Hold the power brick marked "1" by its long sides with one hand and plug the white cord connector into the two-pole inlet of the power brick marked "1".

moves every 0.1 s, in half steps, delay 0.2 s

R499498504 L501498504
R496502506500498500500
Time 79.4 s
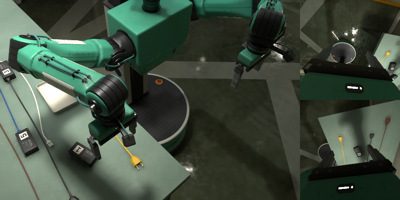C552 R481681352500600501425501434110e414651411 L583680413500600500426500433110e613664492

R487510511498496501495
R475522519498494501500
R463536527500492500495e454534507
R450546533500490500500e445530525
R440558541500486500494e435536534
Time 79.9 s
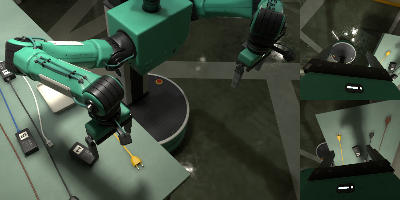C552 R476686355500600500428500430100e407656412 L583680413499600501426500433110e613664492

R434564547500484500500e430538544 L499498504
R429566547500484500495e431542546
R427568547501484502500e434544549
R432570548501482502496e444528561
R439574544501484502500e451522563
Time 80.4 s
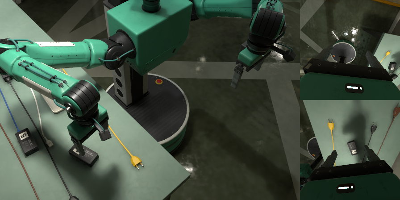C552 R458704366501600500439500421089e387668425 L583680413499600501426500433110e613664492

R446578539501486502500e459524556
R462578525501490502500e472520537
R479572513501494502500
R494556506500496500500
R499540504
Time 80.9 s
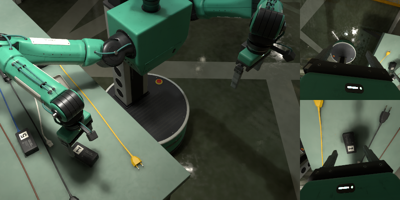C552 R446725374500600500449500414085e378673438 L583680413500600501426500433110e613664492

R501522502
R501508502
hold
hold
hold
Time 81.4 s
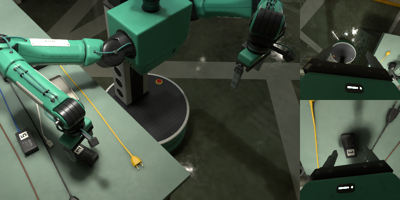C552 R446731374500600500449500414085e377674438 L583680413500600501426500433110e613664492

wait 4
R499496504
R499494504
hold
hold
R501500504500500500492
R499510504
R497522505501500502493
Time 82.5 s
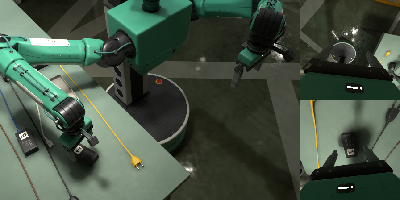C552 R446731374500600500449500414081e377674438 L583680413500600501426500433110e613664492

R497536505
R499544504
R499538503
R499528503500500500460
R501514504500500500460
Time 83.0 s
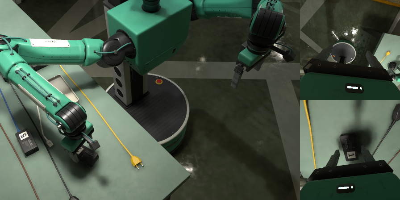C552 R446740375500600500449500414070e377675437 L583680413500600501426500433110e613664492

R501502504500500500460
R501502502500500500490
R501502502500500500490
R499502503500500500490
R501500502
R503490503
R509478508500498500500
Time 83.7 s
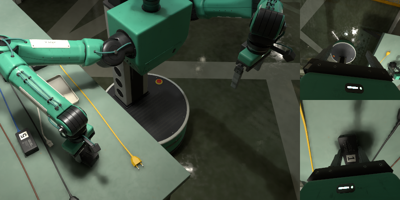C552 R446742375500600500449500414049e377675437 L583680413500600501426500433110e613664492

R527464516500494500500
R544460525500488500500
R566472533500482500500
R585488541500478500500
R595496546500478500500
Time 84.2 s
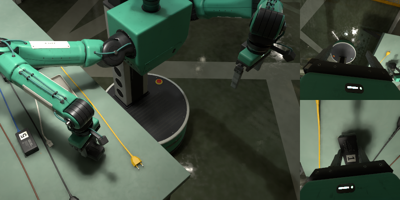C552 R458735381499600500459500409049e378677432 L583680413500600501426500433110e613664492

R593498545500478500500
R573498537499482498500
R551498527499486498500
R537496522499490498500e528534457 L499498504
R536498520502492499500e525484475
